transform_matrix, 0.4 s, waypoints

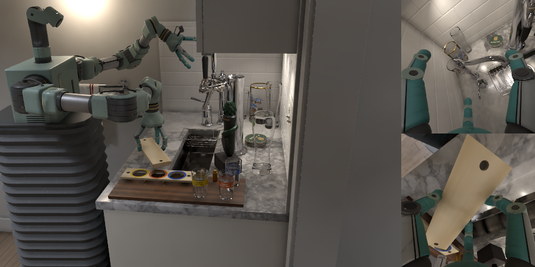R 443 -49 64, 0 -1 -100, 91 41 0, 80, tips 0 -59 147, 34 23 146, -37 23 146. L 602 334 356, 81 -11 -57, -14 -99 0, 142, tips 0 82 147, 71 -41 147, -71 -41 147. Base. Camera 681 -1472 678, -3 93 -37, 100 3 -2
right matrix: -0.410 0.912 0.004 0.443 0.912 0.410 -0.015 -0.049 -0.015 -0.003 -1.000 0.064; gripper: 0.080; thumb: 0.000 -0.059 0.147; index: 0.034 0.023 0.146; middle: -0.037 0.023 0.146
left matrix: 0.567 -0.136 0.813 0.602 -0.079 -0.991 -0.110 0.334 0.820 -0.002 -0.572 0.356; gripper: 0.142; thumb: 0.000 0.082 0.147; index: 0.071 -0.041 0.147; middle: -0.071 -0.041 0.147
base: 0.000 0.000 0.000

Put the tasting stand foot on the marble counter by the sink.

right matrix: -0.003 1.000 0.008 0.458 1.000 0.003 -0.022 0.056 -0.022 0.008 -1.000 0.054; gripper: 0.064; thumb: 0.000 -0.037 0.145; index: 0.030 0.006 0.144; middle: -0.037 0.011 0.144
left matrix: 0.567 -0.136 0.812 0.602 -0.080 -0.991 -0.110 0.334 0.820 -0.002 -0.572 0.356
